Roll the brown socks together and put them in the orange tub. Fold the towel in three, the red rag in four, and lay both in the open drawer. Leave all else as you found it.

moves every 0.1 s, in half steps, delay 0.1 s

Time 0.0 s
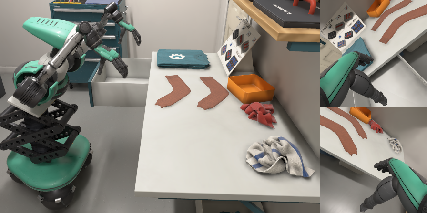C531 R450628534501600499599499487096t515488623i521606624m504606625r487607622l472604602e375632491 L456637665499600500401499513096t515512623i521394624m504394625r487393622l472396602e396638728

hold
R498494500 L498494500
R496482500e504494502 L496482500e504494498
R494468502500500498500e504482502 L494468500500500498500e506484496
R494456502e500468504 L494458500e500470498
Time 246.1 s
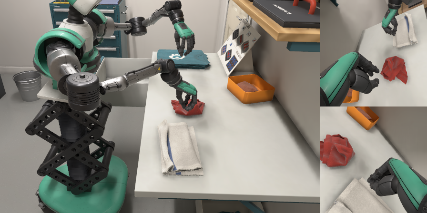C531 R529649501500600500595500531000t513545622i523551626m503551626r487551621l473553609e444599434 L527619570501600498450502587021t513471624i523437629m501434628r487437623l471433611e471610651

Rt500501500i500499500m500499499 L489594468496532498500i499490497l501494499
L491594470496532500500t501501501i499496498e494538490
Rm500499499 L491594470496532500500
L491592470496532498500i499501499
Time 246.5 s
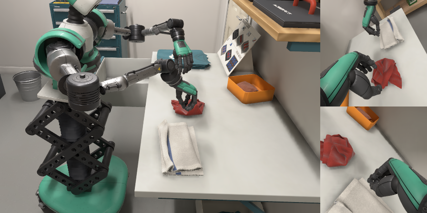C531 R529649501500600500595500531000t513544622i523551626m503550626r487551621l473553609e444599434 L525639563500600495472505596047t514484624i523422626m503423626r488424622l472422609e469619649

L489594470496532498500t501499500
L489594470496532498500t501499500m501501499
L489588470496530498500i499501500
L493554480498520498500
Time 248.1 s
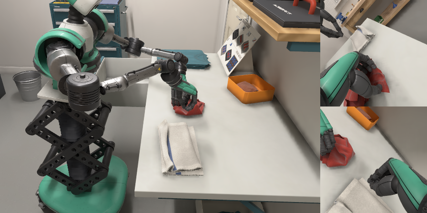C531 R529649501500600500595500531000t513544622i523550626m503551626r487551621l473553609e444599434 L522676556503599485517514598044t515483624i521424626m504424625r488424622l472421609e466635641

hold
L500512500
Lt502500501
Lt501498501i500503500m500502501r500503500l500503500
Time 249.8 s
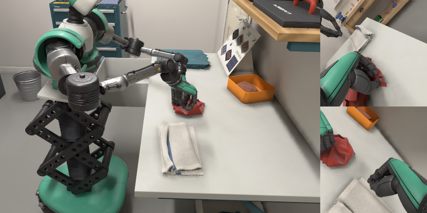C531 R529649501500600500595500531000t513544622i522550626m503550625r487551621l473553609e444599434 L522677556503599486517513598010t515469624i521445625m504443625r488441622l472439609e466635640

Ri501500500 Lt500496500i500506499m500505500r500505500l500505500
Li500506499m500505500r500506500l500505500
Lt501497501m500505500r500506500l501505500
Lt501496501m500505500r500506500l501506500
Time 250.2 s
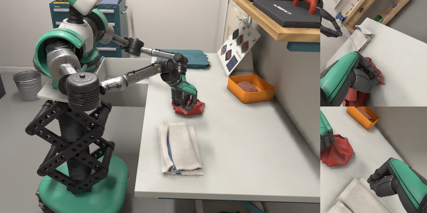C531 R529649501500600500595500531000t513544622i523550625m503550625r487551621l473553609e444599434 L522677556503599486517514598000t514465624i521450625m504449625r488447622l472445609e466636640

Ri499500500 Lt501495500i500503499
hold
L500502500t503482494i499511496m500505497
L500482502502498502500t505466484i497519491m501510494
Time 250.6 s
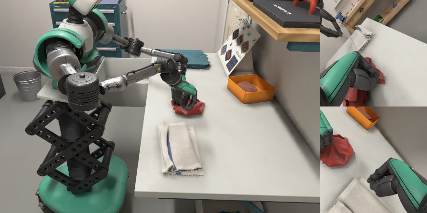C531 R529649501500600500595500531000t513544622i523550626m503550625r487551621l473553609e444599434 L522677556503599486517514598000t514464625i521450625m504452626r488453622l473451609e466636640

L500460504504494504500t507456474i496525486m501513492e510478510
L502442504506492504500t507457474m501513492
L500438502508492504500
L500438504508492504500
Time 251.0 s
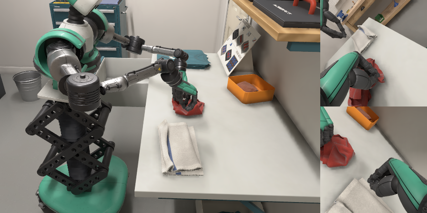C531 R529649501500600500595500531000t513544622i523550626m503550625r487551621l473553609e444599433 L522670556501599488514511598000t512458623i522454624m505452626r488453622l473451609e468632642

L500444504506492504500t509461476
L502464502
Lt509460475
hold
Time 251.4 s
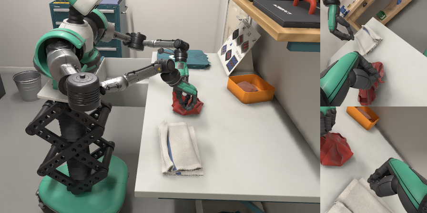C531 R529649501500600500595500531000t513544622i523550626m503550625r487551621l473553609e444599433 L522659557500600493509507599000t512458623i521454624m504452626r488453622l473451609e470628642

hold
hold
hold
R496500506t500498501i500501501m500501500r500503501l499502501 L502464510502486500500
R492500510t499488502i501510502m500509501r500510501l498509502 L507430520506472500500
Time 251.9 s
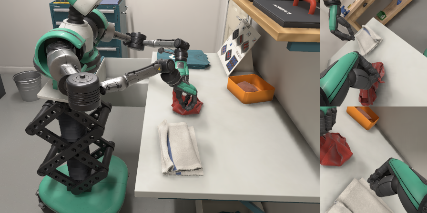C531 R529649501500600500595500531000t513544622i523551626m503550625r487551621l473553609e444599433 L522659557499600493508507599000t512458623i521454624m504452626r488453622l473451609e470628642

R488498512t499476502i501520502m500518501r500521501l499518501 L511410526506464500500
R488498512t500474501i501523500m500518500r500517500l500521500 L509412526506464502500
R490500512t501483500i499515499m501513499l501515499 L509412524506466502500t509462476e505454520
R490500512i498509498m501510499r500508499l501509499 L511414526506466502500
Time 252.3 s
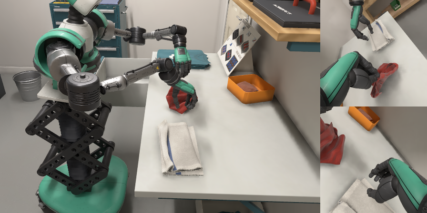C531 R527649503500600500595500531033t512521624i524570627m503568626r487569622l472572610e445599434 L524641563500600497484503599000t513456623i522452625m504454625r488453622l473451609e470621646

R488500514500498500500t501498500 L509418528504466500500
R488500514500494500500 L509420532502464500500
R488500514500492500500t501500501 L509422536500464500500t508464477
R488498514500492500500 L509422538500466500500
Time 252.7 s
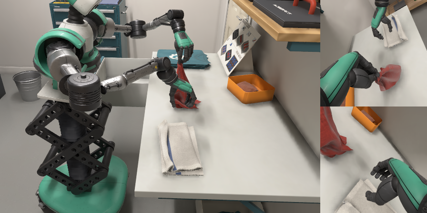C531 R525649506500600500595500532044t513517624i522576626m504575625r487575621l472577609e445599434 L526627568500600500463500593000t512453622i522452625m504453625r488453622l473451609e471612650

R488498514500492500500t501501501i499499500 L509426540500466500500
R488500514500492500500t501501500 L509430536500468500500t507470480i497517490
R492500508500494500500 L505456524500478500500t507471480
L500482508
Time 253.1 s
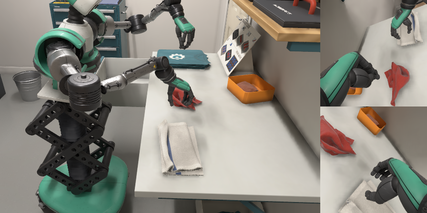C531 R523649509500600500592500538043t514518624i521575626m504575625r487576621l472578609e445599434 L528610576500600500439500580000t513448620i521458622m503450626r488453622l473451609e470606653

Lt502511504i500491503m501500499r500496500l500496500
Lt502510504i500492503
Lt504492497i499502499m501505497
Lt507474484i499512493m501511494
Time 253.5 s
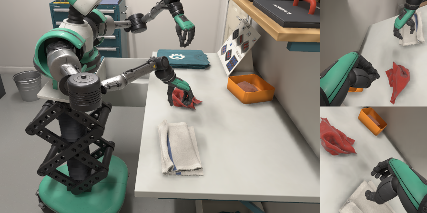C531 R522649509500600500592500539042t515518624i521575626m504575625r487576621l472578609e445599434 L528609577500600500438500579000t512450621i521456623m503448626r488450622l473448609e470604653

R513504520500496500500e520496511 L502524506500508500500t505479487i500509495m501508495r499497500l499497500
R537512553500492500500e555498534 L508564516498524500500t503501497i502491502m501494499r500491500l499492501
R556518580500488500500 L517598526496534500500t502528503i503473505m501483500r499479502l499480501
R563520590500486500500 L519608531494538498500t501535504i504467506m500483500r500476500l500476500
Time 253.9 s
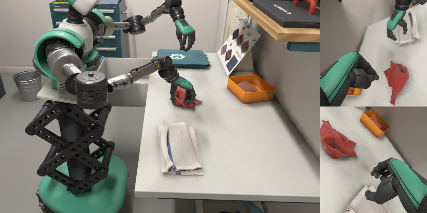C531 R527651516500600500591500542042t515518624i521575626m504575625r487576621l472578609e450599437 L529617578500600499447501585000t509448618i519458621m502442626r487444622l472442610e469607654

R562518588500484498500 L517608530494538498500t500534505i504468506m501484500r500482499e476542515
R560518586502486498500 L515604528496538498500t501518501i502485500m501489499l501491499
R560518586502486498500e564510580 L515604528496538498500
R562518588500486498500e558508588 L515606526496538498500t503502501i499498499
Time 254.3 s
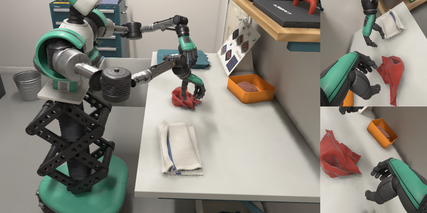C531 R540655534500600500586500552042t515518624i521575626m504575625r487576621l472578609e466602451 L533639584500600495472505596044t511483623i523424627m503424625r487423622l472421610e464616657

R564518588500484498500e553510595 L515608528496538498500l500499500
R563518590502486498500e547514599 L515606528496538498500i499500500
R548516571502488498500 L511584522496530498500t501500500
R523508535 L504542510498516498500t501500500i499500499
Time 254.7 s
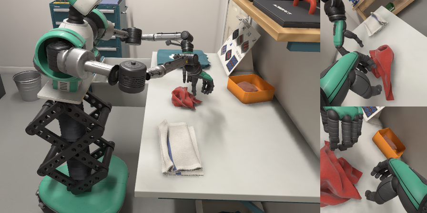C531 R551658550500600500580500559042t515518624i521575626m504575625r487576621l472578609e477604471 L536659589500600492495508600047t513484624i522422626m503422625r487423622l472420610e464624653

hold
R498498498 Lt501500501i499500499m501501500
hold
hold
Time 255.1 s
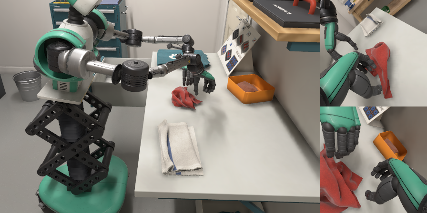C531 R554659554500600500579500562042t515518624i521575626m504575625r487576621l472578609e479605476 L536664590500600491502509600047t514484624i521423625m504422625r487423622l472420610e465626651

L502500502
R500500500502498500500
R502502510510488492500
R505508520518474486500
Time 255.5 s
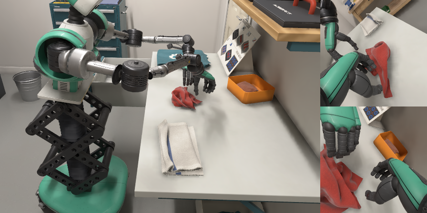C531 R555660555501600501578498563042t515518624i521575626m504575625r487576621l472578609e479605476 L536664590500600491502509600046t515484625i521423625m504423625r487423622l472420610e465626651

R505512528523466481500
R507512528525466479500
R507512530525466479500
R509514528523468481500 L500502500
